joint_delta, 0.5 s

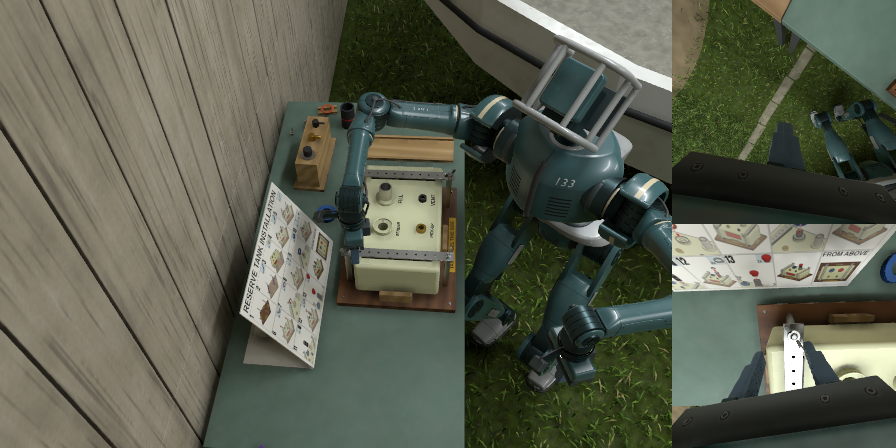R joints 107 48 -106 89 -79 87 77, 509 -279 178, 0 -1 -100, -62 -78 0, 54. L joints 120 53 -106 84 -73 101 0, 490 331 291, 0 0 -100, -51 -86 0, 0. Torso joints 306. Base. Camera 1183 525 1593, -39 -50 -78, -73 68 -8

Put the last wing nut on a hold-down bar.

R489522500481492498469482 L500500500500500500499501 B500500500
